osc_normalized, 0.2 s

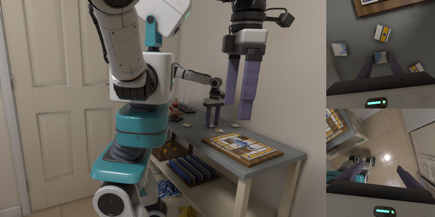R 312 -311 318, 0 0 -100, 0 -100 0, 128. L 388 432 19, 0 0 -100, -84 -54 0, 54. Base. Camera 177 -799 433, -8 96 -26, 100 9 4

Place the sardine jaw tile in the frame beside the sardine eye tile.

[0.000, 0.000, 0.000, 0.000, 0.000, 0.000, -1.00, 0.000, 0.001, -0.002, 0.000, 0.000, 0.000, 0.38, 0.000, 0.000, 0.000]
